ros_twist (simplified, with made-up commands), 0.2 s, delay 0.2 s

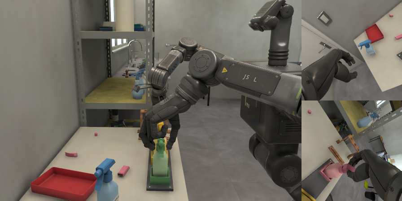R 424 -246 194, -25 -8 -97, 23 -97 2, 15, tips 15 32 124, 23 61 125, 7 63 125, -10 43 56, -22 41 51. L 428 329 291, 0 0 -100, -100 0 0, 27, tips 15 -26 125, 24 -68 126, 6 -68 125, -10 -41 66, -21 -39 59. Base. Camera 442 915 564, 2 -96 -26, -100 -2 0

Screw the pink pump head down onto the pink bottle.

right_twist: {linear: {x: 0.001, y: -0.001, z: 0.041}, angular: {x: 0.00, y: 0.00, z: 0.00}}
right_gripper: {position: 0.021}
right_thumb: {thumb_x: -0.001, thumb_y: -0.012, thumb_z: 0.002}
right_index: {index_x: 0.001, index_y: 0.016, index_z: 0.001}
right_middle: {middle_x: 0.000, middle_y: 0.009, middle_z: 0.002}
right_ring: {ring_x: 0.000, ring_y: 0.000, ring_z: 0.000}
right_little: {little_x: 0.000, little_y: 0.000, little_z: 0.000}
left_twist: {linear: {x: 0.002, y: 0.000, z: -0.001}, angular: {x: 0.00, y: 0.00, z: 0.00}}
left_gripper: {position: 0.027}
left_thumb: {thumb_x: 0.000, thumb_y: 0.000, thumb_z: 0.000}
left_index: {index_x: 0.000, index_y: 0.000, index_z: 0.000}
left_middle: {middle_x: 0.000, middle_y: 0.000, middle_z: 0.000}
left_ring: {ring_x: 0.000, ring_y: 0.000, ring_z: 0.000}
left_little: {little_x: 0.000, little_y: 0.000, little_z: 0.000}
cmd_vel: {linear: {x: 0.000, y: 0.000}, angular: {z: 0.00}}
